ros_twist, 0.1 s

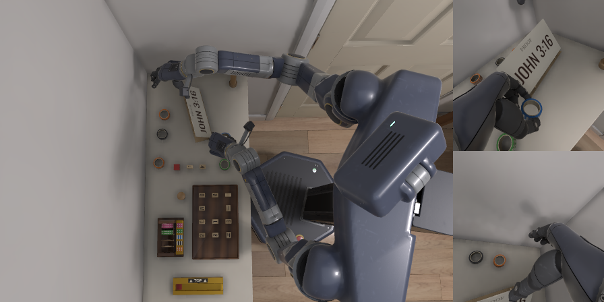R 602 -212 191, 3 26 -97, 99 -11 0, 96, tips 15 -12 123, 21 106 124, 4 106 125, -13 107 122, -28 104 102. L 391 -120 70, -10 -31 -94, -99 10 7, 22, tips 15 -21 124, 15 -72 125, 6 -45 64, -10 -42 57, -22 -41 51. Base. Camera 322 128 1405, 4 -15 -99, -97 -24 0

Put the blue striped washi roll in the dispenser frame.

right_twist: {linear: {x: 0.000, y: 0.000, z: 0.000}, angular: {x: 0.00, y: 0.00, z: 0.00}}
right_gripper: {position: 0.096}
right_thumb: {thumb_x: 0.000, thumb_y: 0.000, thumb_z: 0.000}
right_index: {index_x: 0.000, index_y: 0.000, index_z: 0.000}
right_middle: {middle_x: 0.000, middle_y: 0.000, middle_z: 0.000}
right_ring: {ring_x: 0.000, ring_y: 0.000, ring_z: 0.000}
right_little: {little_x: 0.000, little_y: 0.000, little_z: 0.000}
left_twist: {linear: {x: 0.025, y: 0.224, z: 0.033}, angular: {x: 0.46, y: -0.01, z: 0.16}}
left_gripper: {position: 0.007}
left_thumb: {thumb_x: 0.000, thumb_y: 0.000, thumb_z: 0.000}
left_index: {index_x: 0.000, index_y: 0.000, index_z: 0.000}
left_middle: {middle_x: 0.000, middle_y: 0.000, middle_z: 0.000}
left_ring: {ring_x: -0.009, ring_y: -0.009, ring_z: -0.009}
left_little: {little_x: 0.000, little_y: 0.000, little_z: 0.000}
cmd_vel: {linear: {x: 0.000, y: 0.000}, angular: {z: 0.00}}
